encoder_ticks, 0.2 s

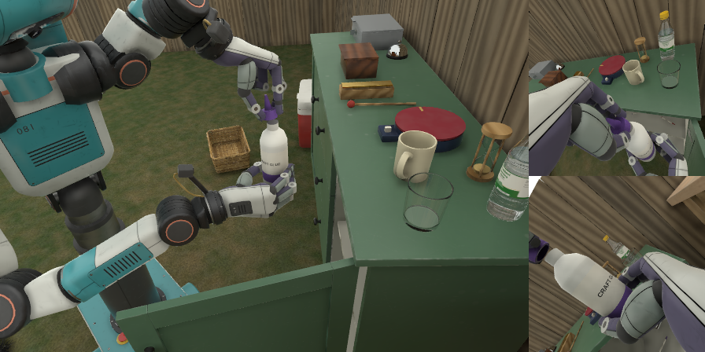R joints 46 5 -63 98 -151 16 -82, 456 296 916, -26 96 4, 96 26 3, 39, tips 15 17 122, 21 71 123, 4 70 123, -12 71 120, -28 67 108. L joints -12 137 36 127 97 -93 148, 447 287 1045, 24 -2 -97, -9 -100 -1, 19, tips 15 -30 122, 24 -62 123, 5 -65 122, -8 -28 64, -17 -31 56. Torso joints 282. Camera 867 -84 1335, -61 50 -61, 68 73 -7
2572,2108,1326,3161,333,2228,1119,39,15,17,122,21,71,123,4,70,123,-12,71,120,-28,67,108,1911,3604,2460,3496,3148,992,3733,19,15,-30,122,24,-62,123,5,-65,122,-8,-28,64,-17,-31,56,282

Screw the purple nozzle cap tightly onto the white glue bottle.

2572,2108,1326,3162,333,2230,1119,24,18,50,111,20,50,118,5,62,120,-13,66,119,-27,66,108,1909,3605,2459,3492,3146,994,3730,4,18,-56,111,22,-48,119,5,-52,117,-8,-29,63,-16,-31,57,282
